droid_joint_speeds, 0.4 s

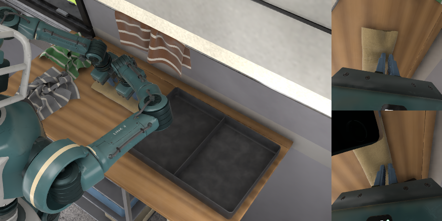R joints 89 11 -107 76 78 -67 -20, 560 -22 32, 28 0 -96, 96 -1 28, 9. L joints 94 22 -113 84 80 -61 -23, 560 94 32, 28 0 -96, 96 -1 28, 9. Torso joints 382. Base. Camera -255 -763 1290, 51 38 -78, 60 -80 0

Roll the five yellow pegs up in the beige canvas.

[-0.03, -0.06, 0.04, -0.20, 0.04, 0.00, -0.15, 0.91, -0.04, -0.06, 0.04, -0.19, 0.05, 0.00, -0.14, 0.91, 0.000, 0.000, 0.000, 0.000]
